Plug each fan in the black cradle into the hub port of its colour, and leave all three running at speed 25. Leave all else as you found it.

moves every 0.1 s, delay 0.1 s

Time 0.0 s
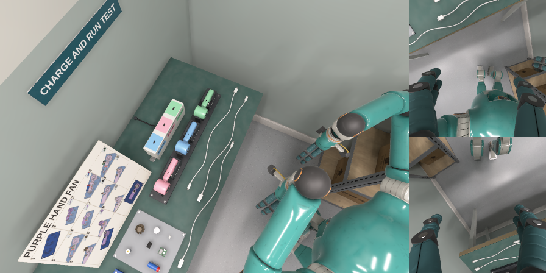C570 R610710315500600499422500437126t500425646i512574647m488574647e678667343 L560679268501600500577499563126t500575645i512426647m488426647e531657210

hold
R500498500 L500498500
R500493500e495505504 L500493499e501494500
R500486499e492504507 L501486499e502487498
R500481500e493498505 L501481500e503481498
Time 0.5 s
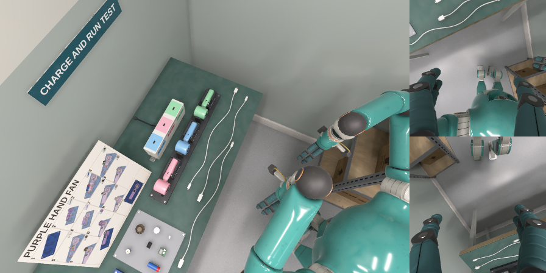C570 R611706315500600499423500437126t500425646i512574647m488574647e676668344 L560675268501600500577499563126t500575645i512426647m488426647e532654209

R501477500e493494503 L501477500e504479499
R500474499501500500500e493492501 L500474499e505478499
R500477500e495489500 L500477500501500501500e504479498
R500480500e497488500 L500480500e503480498
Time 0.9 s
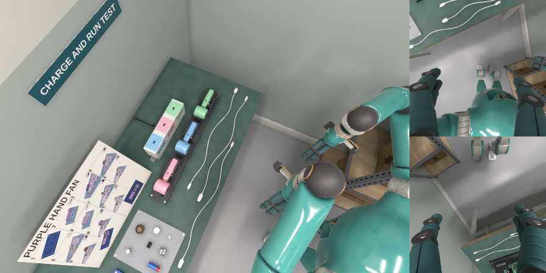C570 R611695315500600500423500437126t500425646i512574647m488574647e673664345 L560664268500600501577499563126t500575645i512426647m488426647e534644209

R500480500e498487500 L500480500500500500500e503480498
R500479500e498486499 L500479500e504479498
R500481499e498486499 L500481500e503481498
R500482500500500501500e499486499 L501482499e502482499
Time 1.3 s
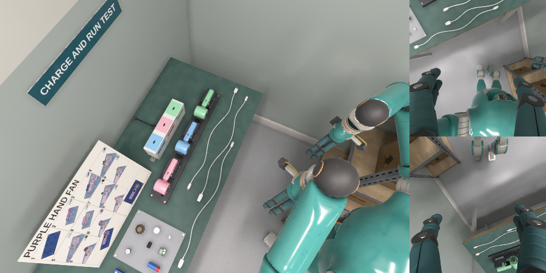C570 R611685315500600500423500437126t500425646i512574647m488574647e672658344 L560654268500600501577499564126t500575645i512426647m488426647e535635208

R500481500e500485499 L501481499e502481498
R500479500e498484498 L500479500e503479498
R500478500e498483497 L500478500e503478498
R500478500e499482496 L500478500e503478498
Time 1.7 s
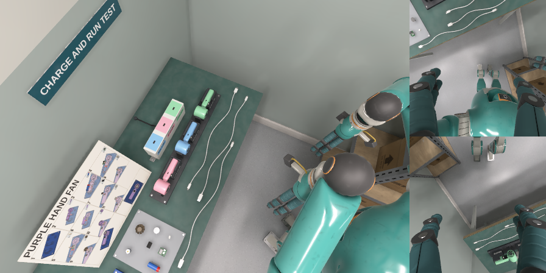C570 R611677315499600500423499437126t500425646i512574647m488574647e672651343 L560646267500600501577499563126t500575645i512426647m488426647e536626207

R500480500e499483496 L500480500e503479498
R500482500e499485496 L499482501e502481499
R499487501500500499500e500487496 L499487501e502482498
R499494501e499494497 L498494502e501488498
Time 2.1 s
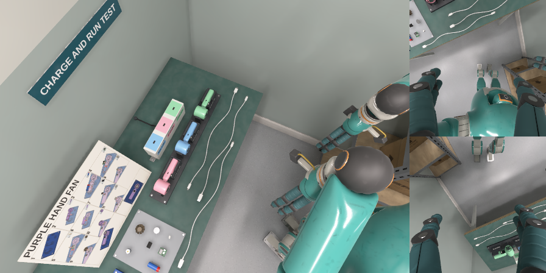C570 R611669315499600500423500437126t500425646i512574647m488574647e672644342 L560638268500600501577499563126t500575645i512426647m488426647e537617207

R499501501499500499500 L498501502499500499500
hold
hold
hold
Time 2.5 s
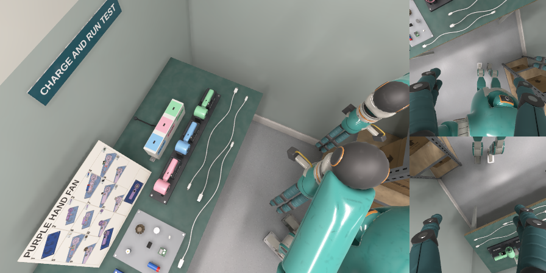C570 R610670316501600499423500437126t500425646i512574647m488574647e671645342 L560639268501600500577499563126t500575645i512426647m488426647e537616207

hold
R500499500
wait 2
L500499500
hold
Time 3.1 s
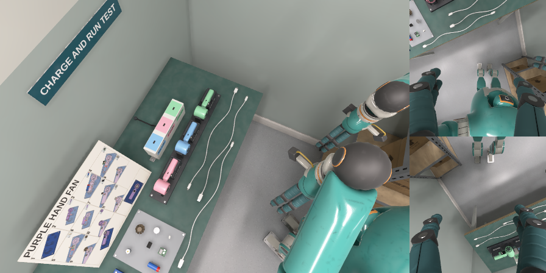C570 R610669315500600499423500437126t500425646i512574647m488574647e671645342 L560638268501600500577499563126t500575645i512426647m488426647e537616207

hold
B501500501
B506500509
B514499523
B523499539
B531499552
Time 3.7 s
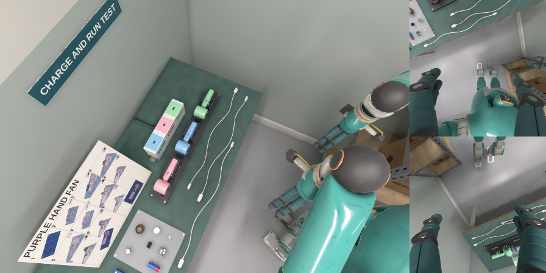C570 R604669316500600499426500433126t500425646i512574647m488574647e660644347 L555638266501600501574499567126t500575645i512426647m488426647e535616203

B537500561
B540500567
B541500569
B541500568
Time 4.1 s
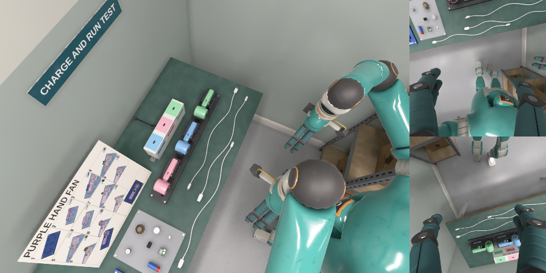C570 R574669317501600499440500420126t500425646i512574647m488574647e622644358 L536638259501600501560499580126t500575645i512426647m488426647e528616193

B538500562
B532500554
B524500542
B516500528
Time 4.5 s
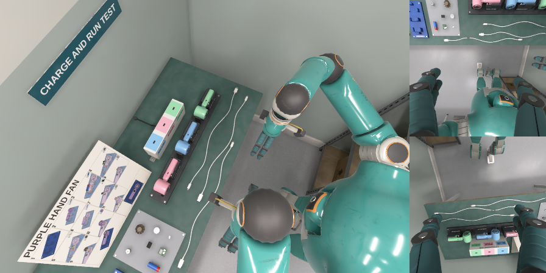C570 R546670313501600499455500411126t500425646i512574647m488574647e589644361 L519638249501600501544499590126t500575645i512426647m488426647e524616182

B507499512
B503497502
B505491499
B509484500
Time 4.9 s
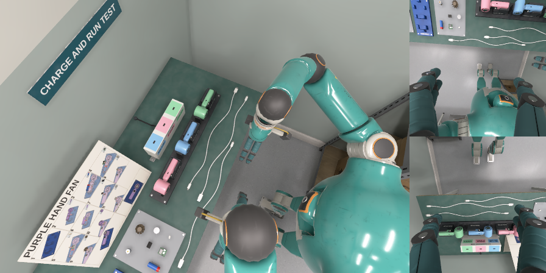C570 R541669311501600500459500409126t500425646i512574647m488574647e584644363 L517638247501600501541499591126t500575645i512426647m488426647e524616183

B514478501
B518473501
B520470501
B521468501
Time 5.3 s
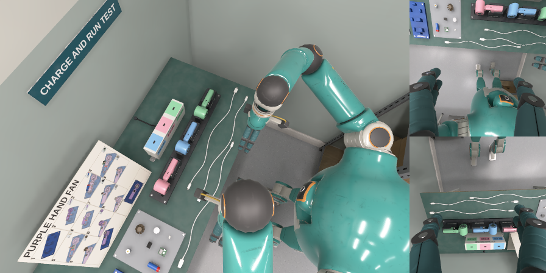C570 R540669324501600499459500409126t500425646i512574647m488574647e582644376 L515638259501600501541499591126t500575645i512426647m488426647e522616196

B522467500
B521468500
B519471501
B515476501
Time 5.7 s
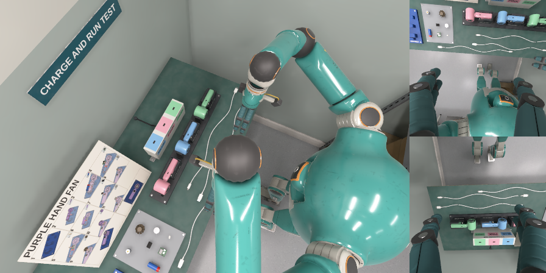C570 R537669341501600499459500409126t500425646i512574647m488574647e580644393 L512638276501600501541499591126t500575645i512426647m488426647e519616212

B512481500
B508488500
B504495500
hold
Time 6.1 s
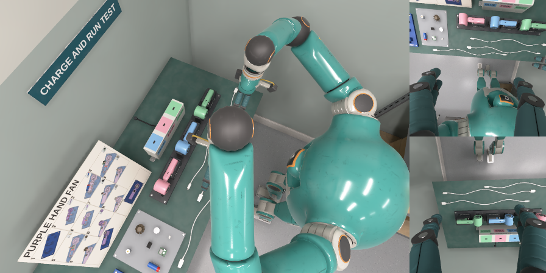C570 R535669350501600499459499409126t500425646i512574647m488574647e578644400 L511638285501600500541499591126t500575645i512426647m488426647e518616219

hold
hold
hold
hold
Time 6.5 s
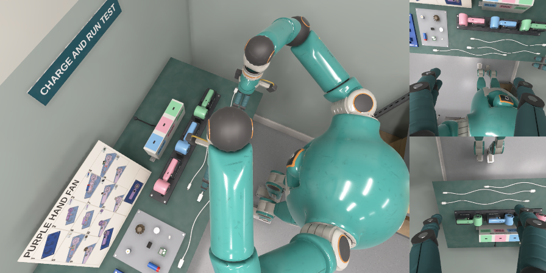C570 R535669349501600499459500409126t500425646i512574647m488574647e578644399 L511638284501600501541499591126t500575645i512426647m488426647e518616219

hold
hold
hold
hold
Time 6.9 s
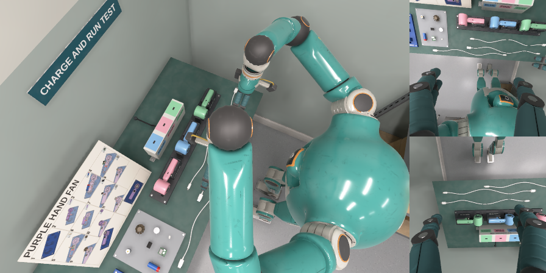C570 R535669349501600499459500409126t500425646i512574647m488574647e578644399 L511638284501600501541499591126t500575645i512426647m488426647e518616219

hold
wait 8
Rt500506500i500494500m500494500 L506507509507499492500t500493500i500507500m500507500e500502494
Rt500512500i500488500m500488500 L512514519515498482500t500488500i500512500m500512500e497508488
L516513527521494473500t500488500i500512500m500512500
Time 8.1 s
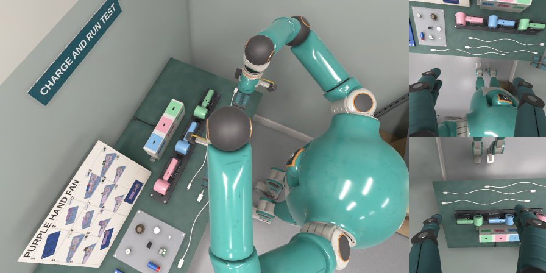C570 R535669349501600499459500409125t500428646i512570647m488570647e578645399 L513640287509599508540489591125t500572646i512430647m488430647e518618217

Rt500510499i500490499m500490499 L518508532526490466500t500490500i500511500m500511500
Rt500507500i500489500m500489500 L515497532527486462500t500493500i500511500m500511500
Rt500506500i500489500m500489500 L508486529526483461500t500495500i500511500m500511500
Rt500505500i500488500m500488500 L497477525524479460500t500495500i500511500m500511500
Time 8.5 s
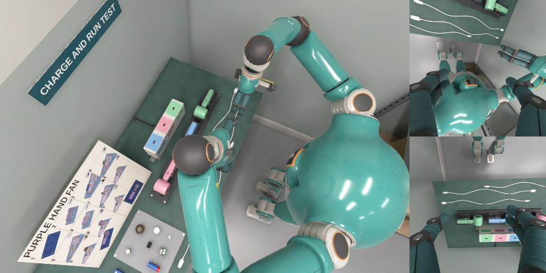C570 R535669349501600499459500409098t500441646i512556647m488556647e578644399 L520640302550573547506443582098t500559646i512444647m488444647e512631208

Rt500506500i500489500m500489500 L484472520522476459500t500494499i500511498m500511498
Rt500507500i500489500m500489500 L469471514520474458500t500493500i500511494m500511494
Rt500508500i500488500m500488500 L456472508518473457500t500492500i500512489m500512489
Rt500509500i500488500m500488500 L442479500515471457500t500491499i500513486m500513486
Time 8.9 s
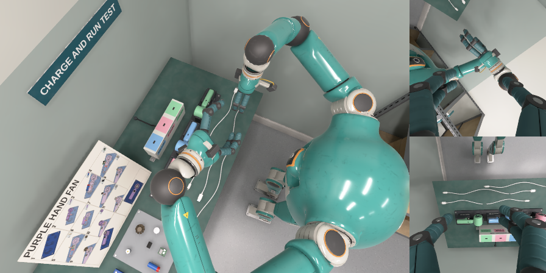C570 R535669349501600499459500409075t500449646i512541647m488541647e578644399 L508626310551511585434441547073t500551646i512461642m488461642e512643198

Rt500509500i500488500m500488500 L431487492512470457500t500491495i500511489m500511489e509516475
Rt500509500i500488500m500488500 L424499483510469456500t500491492i500510494m500510494
Rt500509500i500488500m500488500 L419512476508468456500t500491489i500509498m500509498
Rt500511500i500495500m500495500 L418529467505468455500t500488487i500506499m500506499
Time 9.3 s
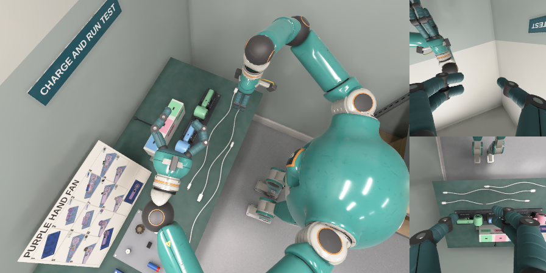C570 R535669349501600499459500409054t500458646i512529647m488529647e578644399 L479623305508479598401488506051t500541640i512472631m488472631e516650187

Rt500512500i500494500m500494500 L420542459503468455500t500489491i500505500m500505500
Rt500512500 L428556450501468456500t500492495i500502500m500502500
Rt500503500i500498500m500498500 L439565445500469457500t500494499
Rt500510497i500491497m500491497 L458567447499473462500t500495500
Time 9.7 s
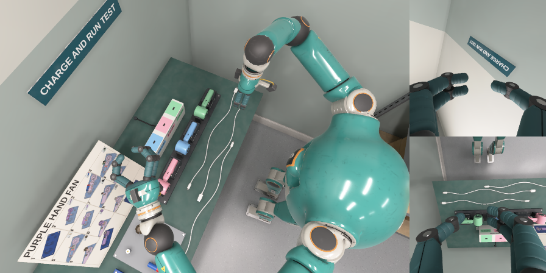C570 R535669349501600499459500409034t500471646i512523647m488523647e578644399 L444645285450491586423552462034t500528629i512478631m488478631e523654178

Rt500504500i500499500m500499500 L474563452498477467500t500495500
Rt500508498i500495499m500495499 L482562453497478468500t500497500
Rt500514495i500491497m500491497 L493573443495475464500
Rt500501501i500502501m500502501 L507587433493473458500
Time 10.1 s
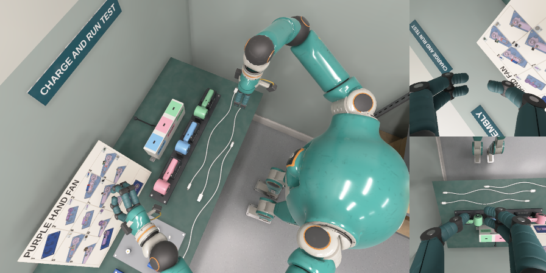C570 R535669349501600499459500409020t500480644i512517645m488517645e578644399 L432680259426533559487578439029t500523630i512478631m488478631e529654172

Rt500497502 L526589428492472455500
Ri500507502m500507502 L543584429490472454500
L561573434489473454500
L574562439488475455500
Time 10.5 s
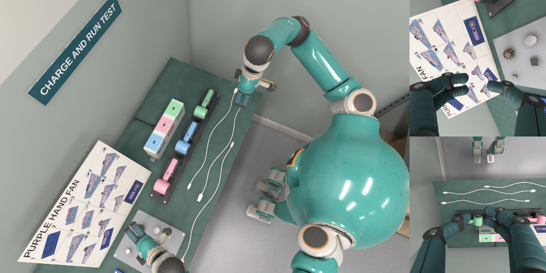C570 R535669349501600499459500409026t500478646i512521647m488521647e578644399 L451718227451584523561552441029t500523630i512478631m488478631e536649168

L575549449489479460500
L566540462491484467500
L539535480495491480500
L512531494
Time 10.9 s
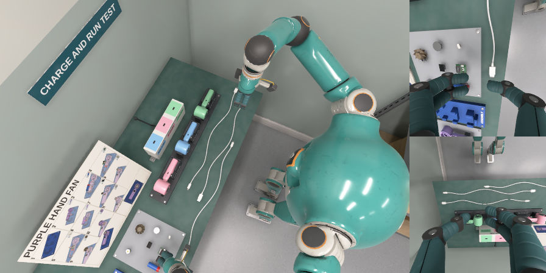C570 R535669349501600499459500409027t500477646i512521646m488521646e578644399 L478735210490599505589511455029t500523630i512478631m488478631e539648166

L500521500499500499500
L499509500
L499502501
hold
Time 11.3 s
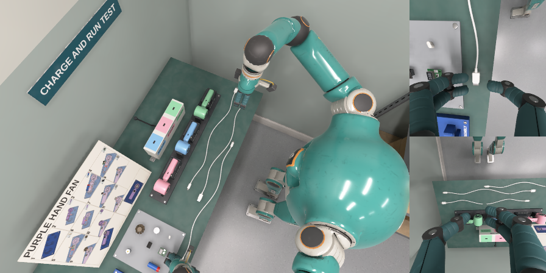C570 R535669349501600499459500409027t500477646i512521646m488521646e578644399 L479743209493600503589508456029t500523630i512478631m488478631e537651167

L500501500
hold
hold
hold
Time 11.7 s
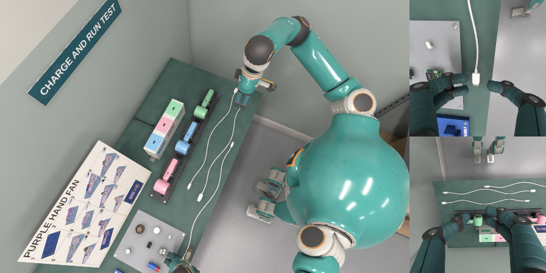C570 R535669349501600499459500409027t500477646i512521646m488521646e578644399 L479743209493600503589508456029t500523630i512478631m488478631e536651167

hold
R499502499499500500500
R498505497497501500500
R497508495495501501500
R496510493493502501500
R495513491492502501500e503508505
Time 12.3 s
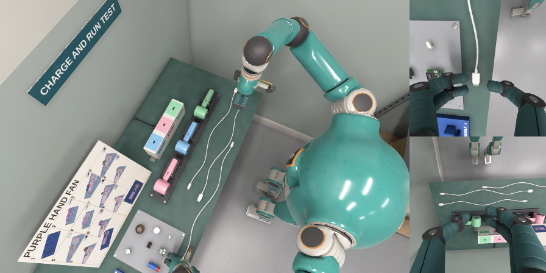C570 R534672347500600492457493410027t500477646i512521646m488521646e579647401 L479743209493600503589508456029t500523630i512478631m488478631e536651167

R494516488490503501500e504510506
R494517486487504501500e506512508
R493518485485505501500e506517509
R492519484484506501500e506520509
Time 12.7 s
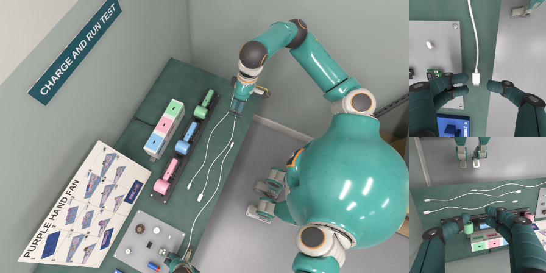C570 R532679341498597477453479414027t500477646i512521646m488521646e581653404 L479743209493600503589508456029t500523630i512478631m488478631e536651167

R492518482483506501500e508519509
R491517481481507501500e510520510
R490517481479509501500e512523511
R490516482478511501500e514524511
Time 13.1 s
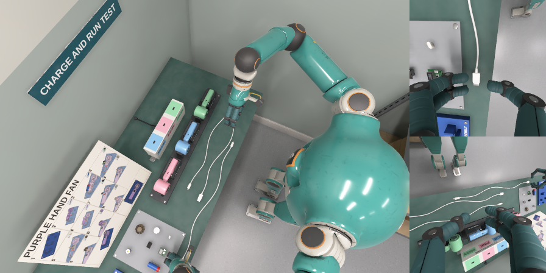C570 R527688331492585449444454432027t500477646i512521646m488521646e584662408 L480743209493600503589508456029t500523630i512478631m488478631e536651167

R490512483478512501500e515523510
R490512485477513500500e517524510
R489510488476515500500e519525510
R488507492475516500500e521524509
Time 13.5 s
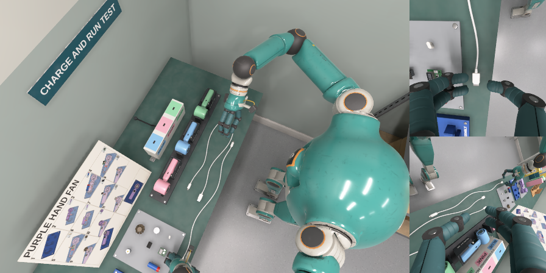C570 R522692324478563426433435464027t500477646i512521646m488521646e592672412 L479743209493600503589508456029t500523630i512478631m488478631e536651167

R487505496475517500500e522523508
R487504501475519499500e523522507
R487505507476520498500e525522507
R487504513476520499500e525520506
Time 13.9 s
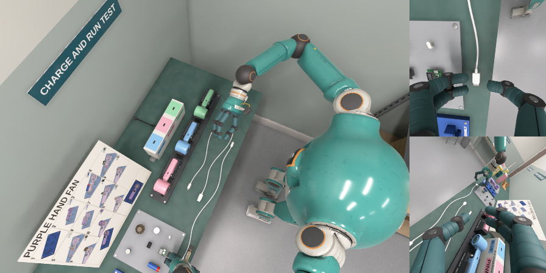C570 R517694323459538417428431504027t500477646i512521646m488521646e602682415 L479743209493600503589508456029t500523630i512478631m488478631e536651167

R488504518476522499500
R490506523477523498500
R492507529478523498500
R495510534480523498500
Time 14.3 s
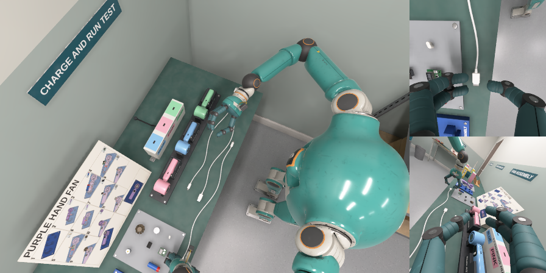C570 R511696335430509429437445555027t500477646i512521646m488521646e614690417 L479743209493600503589508456029t500523630i512478631m488478631e537651167

R498512538481523498500
R501513540482524498500
R505515542483524498500e526509500
R509517543484523498500e526511498
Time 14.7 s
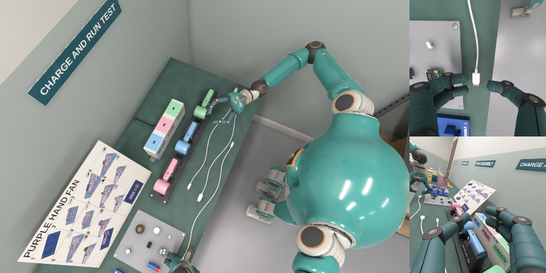C570 R510700350411497454458463583027t500477646i512521646m488521646e625693418 L479743209493600503589508456029t500523630i512478631m488478631e537651167

R512518543486523498500
R515517541488522498500
R518518539489521498500
R520517537491520499500e519501499
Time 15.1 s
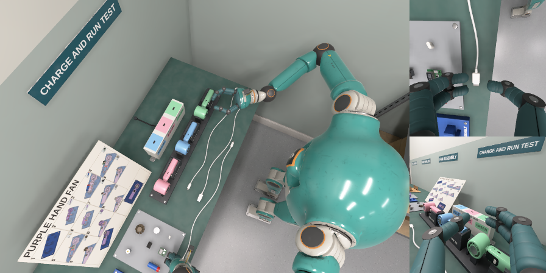C570 R517709372401494491492485599027t500477646i512521646m488521646e636696417 L479743209493600503589508456029t500523630i512478631m488478631e536651167

R522516534492518499500e516499499
R522515531493517498500e515500498
R521514527494515498500e513500498
R520512523496514499500e511499499
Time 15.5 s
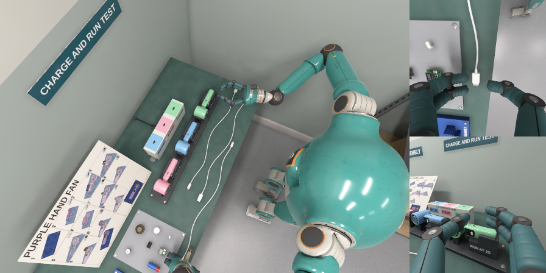C570 R527716387402497517517496598027t500477646i512521646m488521646e643695417 L479743209493600503589508456029t500523630i512478631m488478631e537651167

R518511519497512499500
R515508516497510499500
R513506513497507499500
R510504509498505500500
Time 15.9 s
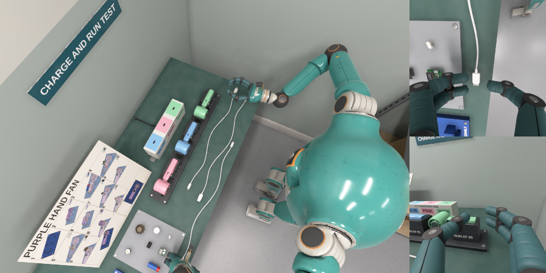C570 R534720394405499531531499595027t500477646i512521646m488521646e647694416 L479743209493600503589508456029t500523630i512478631m488478631e536651167

R506503505499504500500
R502501502500502500500
hold
hold
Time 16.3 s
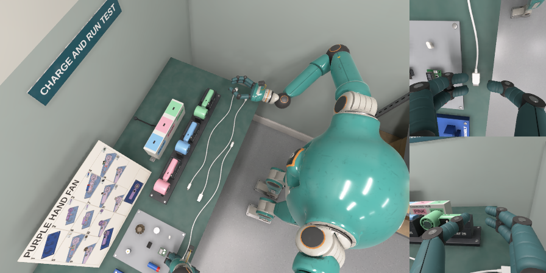C570 R536721396406500535535500594027t500477646i512521646m488521646e648695416 L479743209493600503589508456029t500523630i512478631m488478631e536651167

R496489486498493506500
R492477471496486512500
R492468457494479516500e498504499
R494464448494474518500e496505499
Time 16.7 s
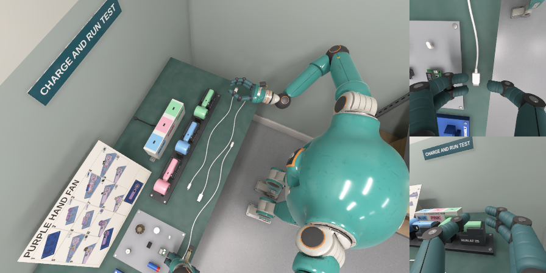C570 R533712384402486517516510598027t500477646i512521646m488521646e647696416 L479743209493600503589508456029t500523630i512478631m488478631e536651167

R500466445496472516500e497504499
R505473446498472513500e495501500
R508481449501474509500
R510489454503476505500
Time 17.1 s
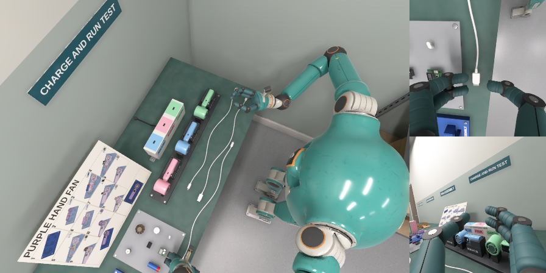C570 R535699359408467479474513596027t500477646i512521646m488521646e645697416 L479743209493600503589508456029t500523630i512478631m488478631e536651167

R510497460505479501500
R509503465508483498500
R507510473509487495500
R503515481510491493500
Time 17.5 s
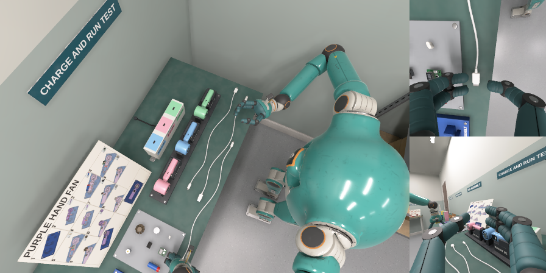C570 R539700343416473453450505586027t500477646i512521646m488521646e642694417 L479743209493600503589508456029t500523630i512478631m488478631e536651167

R498519491511496492500
R495521500511501491500
R492521510510506490500e500493502
R490520519508511489500e498488504
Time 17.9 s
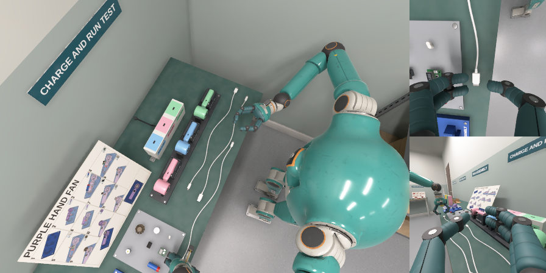C570 R537709343414492450450498587027t500477646i512521646m488521646e642692418 L479743209493600503589508456029t500523630i512478631m488478631e536651167

R488517529507516490500e496485504
R488514538506520492500e496483504
R490509548504524494500e498484503
R494504556502528496500e501487502
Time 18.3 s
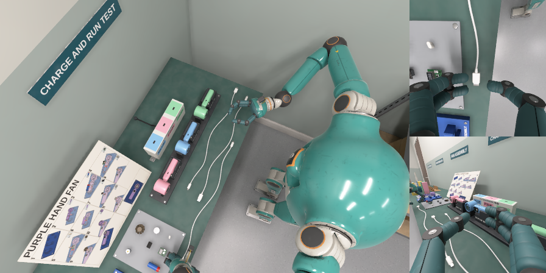C570 R532716360403507477477495597027t500477646i512521646m488521646e641685420 L479743209493600503589508456029t500523630i512478631m488478631e537651167

R499496562499531500500
R505490565498532504500
R511492561497530506500
R513497550497525507500
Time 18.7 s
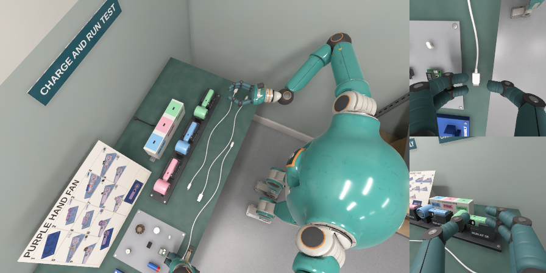C570 R534713388403504522522497598027t500477646i512521646m488521646e643682420 L479743209493600503589508456029t500523630i512478631m488478631e536651167

R509511529498515505500
R503524510
R500520501500501501500
R500509499
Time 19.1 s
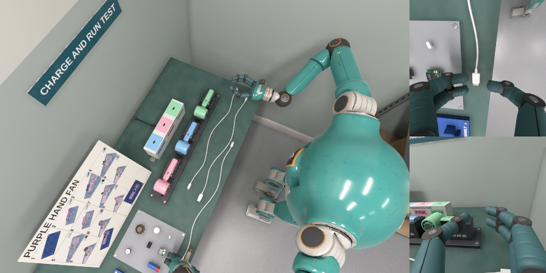C570 R536720396406500535535500594027t500477646i512521646m488521646e644690418 L479743209493600503589508456029t500523630i512478631m488478631e536651167

R500502499
hold
hold
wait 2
R500486500
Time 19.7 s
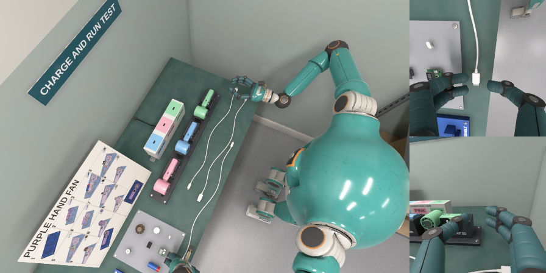C570 R536721396406500535535500594027t500477646i512521646m488521646e644691418 L479743209493600503589508456029t500523630i512478631m488478631e536651167

R500472500e498477505
R500468500e498473505
R500472500e499477503
R500483500
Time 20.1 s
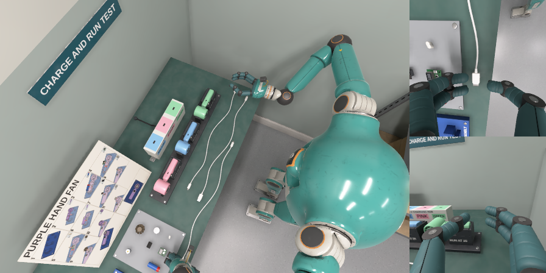C570 R536710396406500535535500594027t500477646i512521646m488521646e644680420 L479743209493600503589508456029t500523630i512478631m488478631e537651167

R500495500
hold
hold
R500501500
R500507501
